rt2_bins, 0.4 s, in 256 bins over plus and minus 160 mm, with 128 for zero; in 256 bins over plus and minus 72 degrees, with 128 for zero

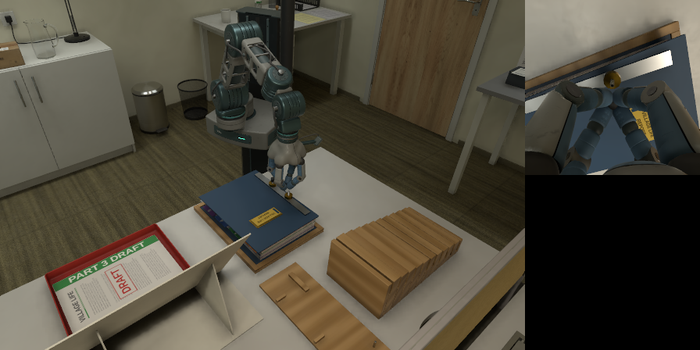R 422 419 882, 0 0 -100, 100 4 0, 7, tips 0 -12 156, 13 0 157, 0 14 157, -13 0 157. Base. Camera 1258 832 1597, -69 -41 -59, -51 86 -1

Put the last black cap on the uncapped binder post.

0 123 133 120 128 128 128 255 128 128 128 128 128 128 128 128 128 128 128 128 128 128 128
